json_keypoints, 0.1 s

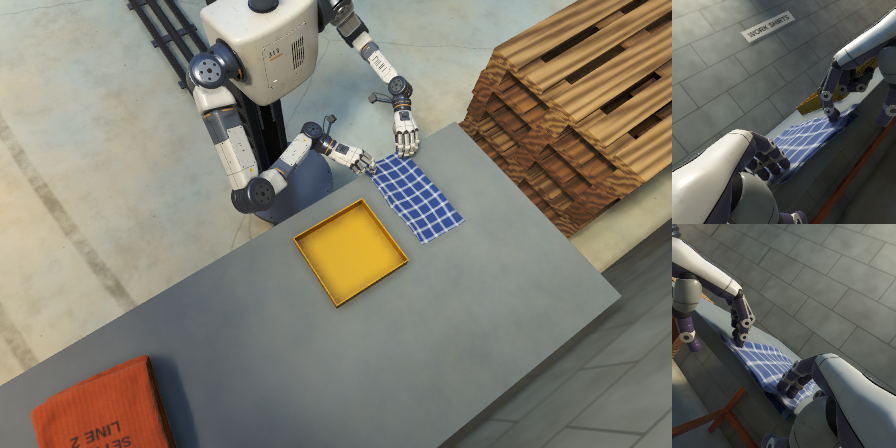R 422 64 795, 57 22 -79, 74 29 61, 50, tips 15 15 124, 24 79 125, 6 79 125, -10 40 66, -22 39 59. L 452 206 795, 48 -39 -79, -62 49 -61, 50, tips 15 -14 125, 21 -79 126, 4 -79 126, -13 -80 122, -28 -81 109. Base. Camera 878 -531 2006, -28 29 -91, 68 73 2
{"right": {"points": [353.8, 36.7, 890.0, 396.6, 53.7, 773.9, 447.8, 73.5, 816.6], "thumb": [14.9, 14.7, 123.9], "index": [23.7, 79.3, 125.2], "middle": [6.2, 79.2, 125.2], "ring": [-9.8, 40.3, 66.2], "little": [-21.7, 38.7, 59.5]}, "left": {"points": [395.0, 252.5, 890.0, 430.2, 223.6, 773.6, 473.7, 189.0, 816.5], "thumb": [15.1, -14.0, 124.7], "index": [21.3, -78.9, 125.8], "middle": [3.8, -79.4, 125.5], "ring": [-12.8, -80.0, 121.8], "little": [-27.8, -81.3, 109.4]}, "base": [0.0, 0.0, 0.000]}

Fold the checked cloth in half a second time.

{"right": {"points": [353.2, 36.5, 890.0, 396.1, 53.6, 774.0, 447.2, 73.4, 816.5], "thumb": [15.0, 14.7, 123.9], "index": [23.7, 79.4, 125.2], "ring": [-9.9, 39.9, 66.6], "little": [-21.5, 38.6, 59.5]}, "left": {"points": [392.2, 253.4, 890.1, 427.6, 224.4, 773.8, 470.9, 190.0, 816.5], "thumb": [15.1, -13.9, 124.7], "index": [21.2, -78.8, 125.8], "middle": [3.8, -79.5, 125.5], "ring": [-12.7, -80.2, 121.8], "little": [-27.7, -81.5, 109.4]}}
